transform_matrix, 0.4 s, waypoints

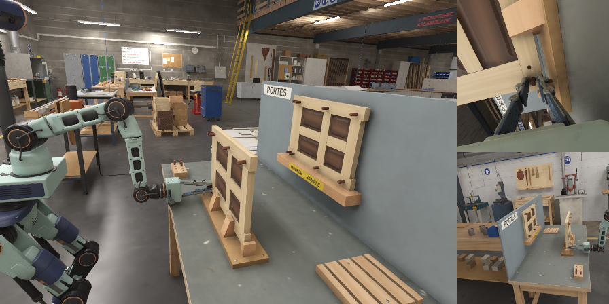R 713 -106 64, 100 1 0, 0 0 -100, 22. Base. Camera 463 -1147 564, 30 91 -30, 95 -30 4
matrix: 0.006 0.001 1.000 0.713 -1.000 0.003 0.006 -0.106 -0.003 -1.000 0.001 0.064; gripper: 0.022
base: 0.000 0.000 0.000

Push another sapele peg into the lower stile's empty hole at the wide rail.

matrix: 0.007 0.000 1.000 0.674 -1.000 0.001 0.007 -0.102 -0.001 -1.000 0.000 0.066
